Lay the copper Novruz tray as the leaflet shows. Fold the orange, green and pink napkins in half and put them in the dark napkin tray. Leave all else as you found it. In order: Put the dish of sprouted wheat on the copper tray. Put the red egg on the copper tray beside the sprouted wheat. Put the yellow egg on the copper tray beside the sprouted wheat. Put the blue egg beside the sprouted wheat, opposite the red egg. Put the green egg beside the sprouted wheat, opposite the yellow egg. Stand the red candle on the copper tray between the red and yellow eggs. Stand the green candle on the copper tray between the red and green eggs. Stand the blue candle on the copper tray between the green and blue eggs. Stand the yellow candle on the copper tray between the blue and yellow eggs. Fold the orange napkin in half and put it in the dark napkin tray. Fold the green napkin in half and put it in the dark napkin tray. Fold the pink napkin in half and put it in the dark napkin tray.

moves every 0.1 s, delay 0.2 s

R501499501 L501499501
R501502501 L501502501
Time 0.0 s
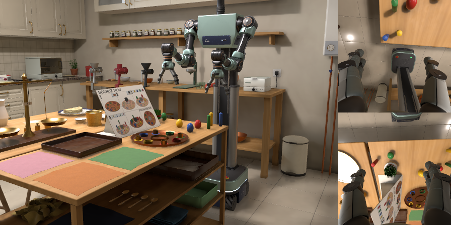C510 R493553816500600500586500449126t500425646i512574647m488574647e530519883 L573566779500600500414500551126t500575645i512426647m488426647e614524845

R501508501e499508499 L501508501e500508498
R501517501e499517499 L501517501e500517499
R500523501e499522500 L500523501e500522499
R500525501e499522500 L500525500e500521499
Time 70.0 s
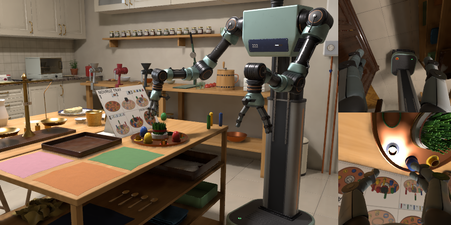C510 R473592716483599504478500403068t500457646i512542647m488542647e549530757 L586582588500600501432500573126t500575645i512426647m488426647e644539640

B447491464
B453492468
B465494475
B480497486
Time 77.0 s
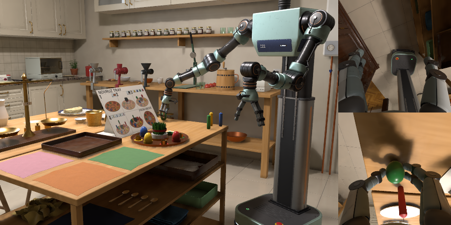C510 R486611815482598507465500406034t500474645i512525646m488525646e568519802 L589581620500600500442500581126t500575645i512426647m488426647e654539664

R511470486500498500500
R514474476499495500500
R515483468499493500500
R514490462500491500500
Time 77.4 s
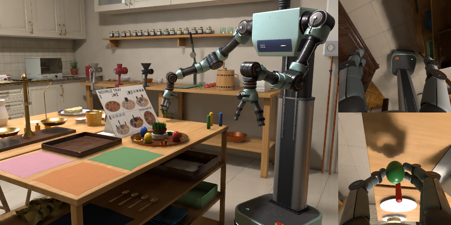C510 R489601811481598507467501406034t500474645i512525646m488525646e574516813 L589581620500600500442500581126t500575645i512426647m488426647e654539664

R514495461500491500500
R514495460499491500500
R514496461499491500500
R514495461500490500500
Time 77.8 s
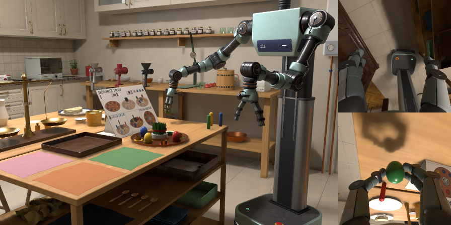C510 R495597795480598505479500402034t500474645i512525646m488525646e579516817 L589581620500600500442500581126t500575645i512426647m488426647e654539664

R514495462500491500500
R513495461500491500500
R512496459500491500500
R510496460499491500500
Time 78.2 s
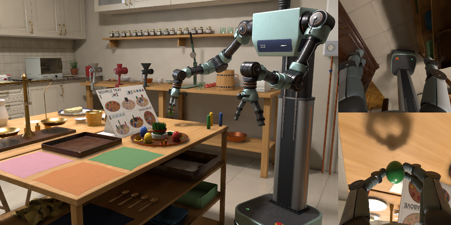C510 R501596778480598502493500400034t500474645i512525646m488525646e582522814 L589581620500600500442500581126t500575645i512426647m488426647e654539664

R507497459499490500500
R504498459500489500500
R500498459500488500500
R498498458500488500500
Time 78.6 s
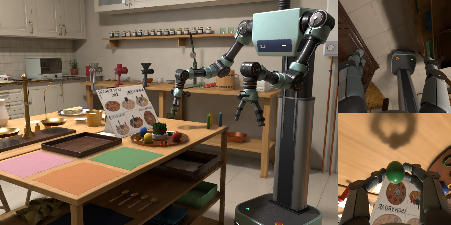C510 R504595760480598498507500400034t500474645i512525646m488525646e584529804 L589581620500600500442500581126t500575645i512426647m488426647e654539664

R497499459500488500500
R497499459500488501500
R496499460500489501500
R496499460500489500500
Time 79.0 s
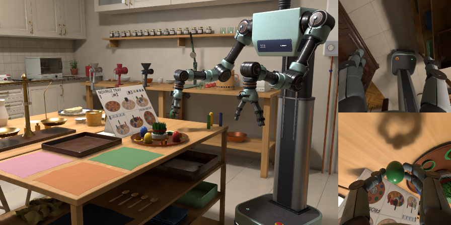C510 R503595742481598495525500403034t500474645i512525646m488525646e583536788 L589581620500600500442500581126t500575645i512426647m488426647e654539664

R496499459500488500500
R496500460500489500500
R496505460500489501500
R495510463500491501500
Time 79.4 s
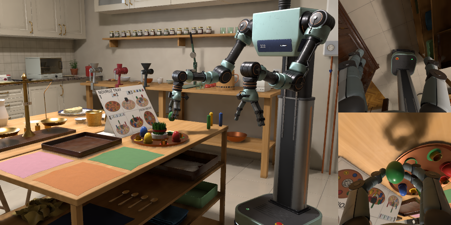C510 R501595725482598491542500409034t500474645i512525646m488525646e581537772 L589581620500600500442500581126t500575645i512426647m488426647e654539664

R496517473500495500500
R496521483500498500500
R498518491
R499511495
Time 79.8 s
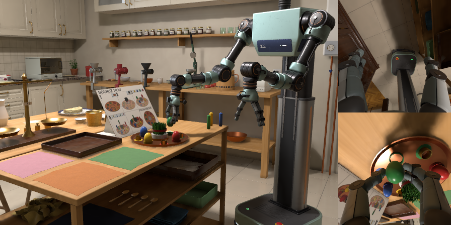C510 R498601711483598490551500414034t500474645i512525646m488525646e577535757 L589581620500600500442500581126t500575645i512426647m488426647e654539664

R500504499
hold
R501498500
hold
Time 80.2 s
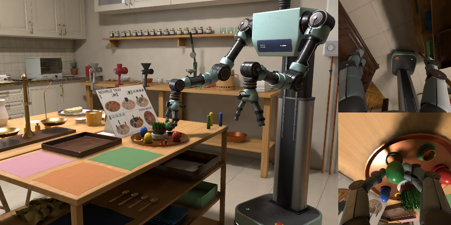C510 R497606709483598490551500414034t500474645i512525646m488525646e576533753 L589581620500600500442500581126t500575645i512426647m488426647e654539664

hold
hold
R501499501
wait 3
R501499501
R500500501
R501502500
R501502500
R501503500
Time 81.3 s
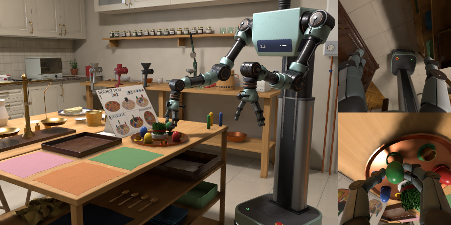C510 R497606709483598490551500414034t500474645i512525646m488525646e576533753 L589581620500600500442500581126t500575645i512426647m488426647e654539664

R501503501
R501503501
R501504501
R501503500
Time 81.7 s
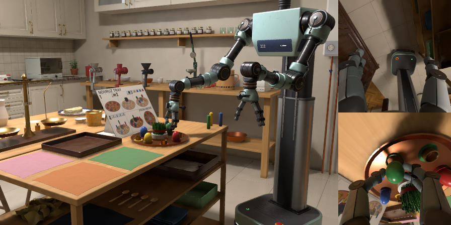C510 R497608709483598490551500414034t500474645i512525646m488525646e575532753 L589581620500600500442500581126t500575645i512426647m488426647e654539664

R501503500
R501504501
R501498500
hold
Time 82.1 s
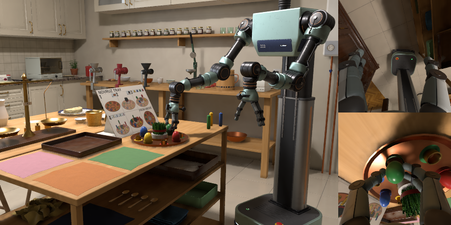C510 R497610709483598490551500414034t500474645i512525646m488525646e575532752 L589581620500600500442500581126t500575645i512426647m488426647e654539664

hold
hold
hold
hold
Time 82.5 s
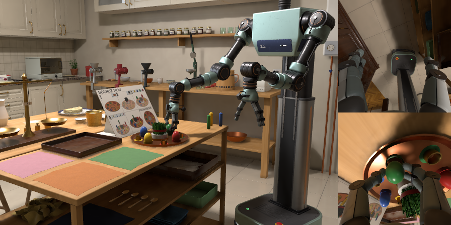C510 R497610709483598490551500414034t500474645i512525646m488525646e575532752 L589581620500600500442500581126t500575645i512426647m488426647e654539664

hold
R502499501
hold
R503500502
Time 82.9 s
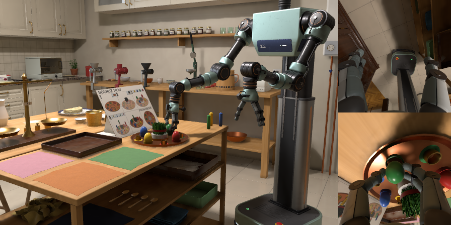C510 R497610709483598490551500414034t500474645i512525646m488525646e575532752 L589581620500600500442500581126t500575645i512426647m488426647e654539664

R503500502
R502501501
R501501500
R501502500
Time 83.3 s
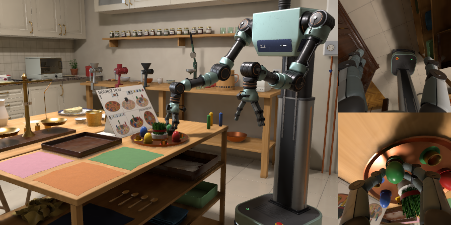C510 R498611710483598490551500414034t500474645i512525646m488525646e575533753 L589581620500600500442500581126t500575645i512426647m488426647e654539664

R501502500
R501501500
R502501500
R501498500
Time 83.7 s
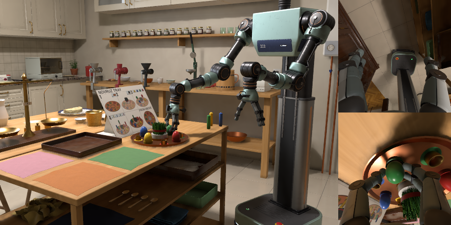C510 R497612710483598490551500414034t500474645i512525646m488525646e575532753 L589581620500600500442500581126t500575645i512426647m488426647e654539664

R502498501
R501499501
hold
hold
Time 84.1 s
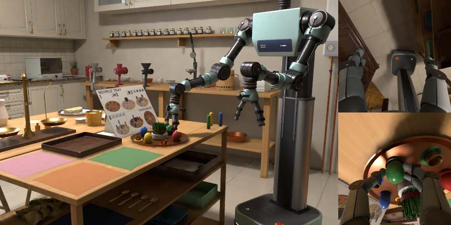C510 R497612710483598490551500414034t500474645i512525646m488525646e575532753 L589581620500600500442500581126t500575645i512426647m488426647e654539664

hold
Rt500506499i500495499m500496500
R502499500t500502500i500499500m500499500
Rt500499500i500501500m500501500
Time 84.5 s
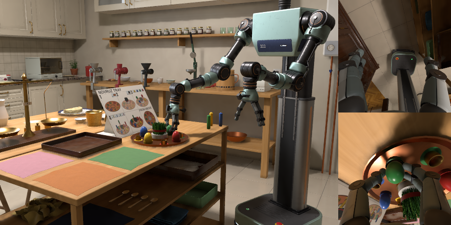C510 R497612710483598490551500414034t500474645i512525646m488525646e575532753 L589581620500600500442500581126t500575645i512426647m488426647e654539664

Rt500498500i500502500m500502500
Rt500497500i500504500m500503500
Rt500496500i500505500m500504500
Rt500489500i500511500m500510500
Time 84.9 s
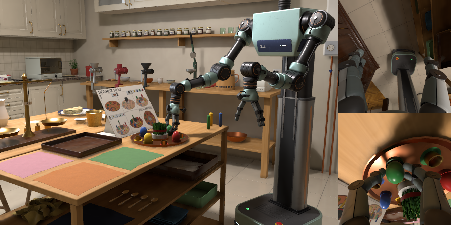C510 R498612710483598490551500414038t500472646i512527647m488527647e575532753 L589581620500600500442500581126t500575645i512426647m488426647e654539664

hold
Rm500507500
hold
hold
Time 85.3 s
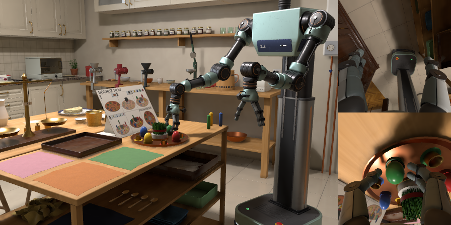C510 R498612710483598490551500414057t500462646i512537647m488536647e575532753 L589581620500600500442500581126t500575645i512426647m488426647e654539664

hold
R502494501
R503488502
R504479503
R505472505
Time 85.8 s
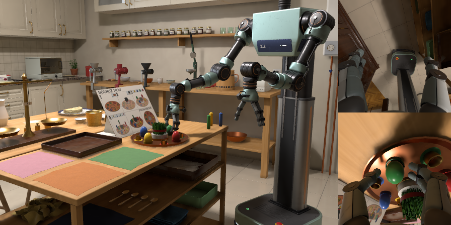C510 R498611710483598490551500414060t500461646i512538647m488538647e576533753 L589581620500600500442500581126t500575645i512426647m488426647e654539664

R506468512500502500500
R506468521500505500500t500501500m500499500
R505477531500508499500
R504487538500511499500i500499500
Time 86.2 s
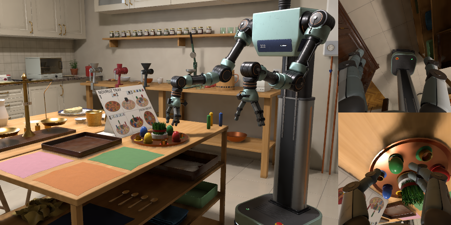C510 R500600712482598490550500414060t500461646i512538647m488538647e579536758 L589581620500600500442500581126t500575645i512426647m488426647e654539664

R503492543500513500500
R503493543500513500500t500501500
R503493542500513500500t500504500i500497500m500497500
R503493541500513500500t500501500i500499500m500499500
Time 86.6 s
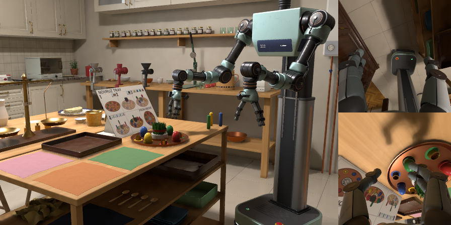C510 R501593728481598493537500407059t500461646i512538647m488538647e581537773 L589581620500600500442500581126t500575645i512426647m488426647e654539664

R501494541500512500500t500504499i500497499m500496499
R498495541500512500500t500500499i500499500m500499500
R496495543500512500500t500499500
R493496542500512500500t500499500
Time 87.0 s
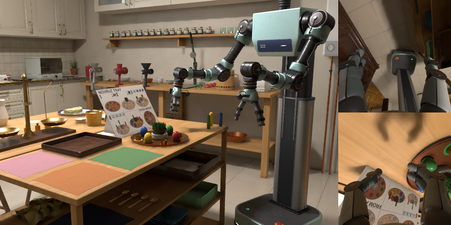C510 R501591746480598496518500402055t500464645i512536646m488536647e581535789 L589581620500600500442500581126t500575645i512426647m488426647e654539664

R490497541500511500500
R488498540500510499500
R487498539500510500500
R486499539500511500500m500499500
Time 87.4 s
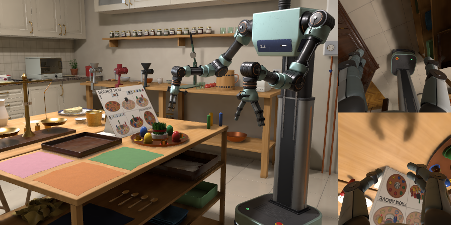C510 R498590764480598500500500400054t500464645i512535647m488535647e579527803 L589581620500600500442500581126t500575645i512426647m488426647e654539664

R486499539500510500500i500499500
R485498540500510500500
R485498540500510501500t500504500i500497500m500497500
R485499539500510501500t500501501i500499500m500499500
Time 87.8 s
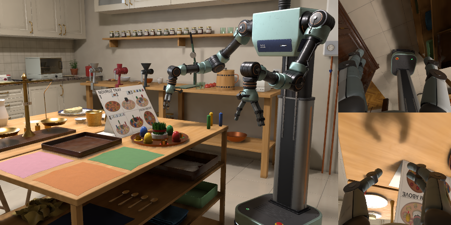C510 R491590781481598502485499401054t500464645i512535647m488535647e576520810 L589581620500600500442500581126t500575645i512426647m488426647e654539664

R487499534501509500500
R490498528501508500500t500499500
R493498521500506500500
R497498513500503500500
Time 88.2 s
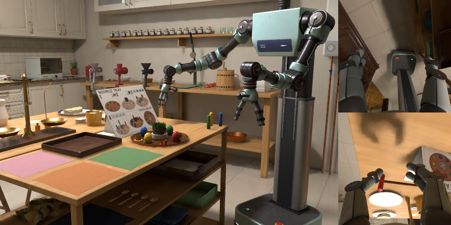C510 R484590798481598505471499404051t500465646i512534647m488533647e572516811 L589581620500600500442500581126t500575645i512426647m488426647e654539664

R499498505
R501499502501501501500
hold
hold
